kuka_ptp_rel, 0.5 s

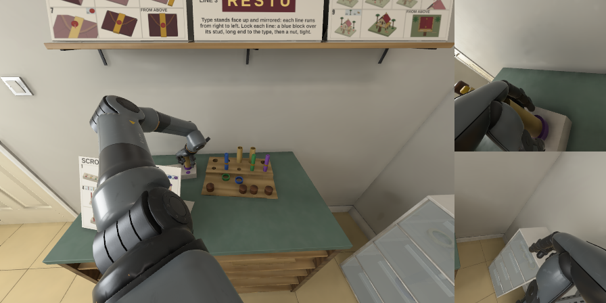R joints 74 83 -41 124 81 -89 59, 543 -205 431, 0 0 -100, 100 0 0, 96, tips 17 -13 122, 29 106 123, 6 107 125, -18 107 121. L joints 32 106 -74 78 -104 61 -70, 324 713 63, 0 0 -100, 40 -92 0, 48, tips 17 -15 123, 26 -79 124, 6 -79 125, -13 -42 60. Torso joints 666. Base. Head 52 37. Camera 104 69 635, 49 63 -60, 79 -62 0

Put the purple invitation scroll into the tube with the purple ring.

R: PTP_REL {A1 -0.03, A2 0.05, A3 0.02, A4 0.03, A5 0.03, A6 0.03, A7 -0.01}
L: PTP_REL {A1 1.84, A2 8.22, A3 3.01, A4 4.95, A5 3.51, A6 4.46, A7 -4.36}
L: GRIP(47.8)
L: SET_ring({ring_x 0.2, ring_y 1.4, ring_z 5.3})
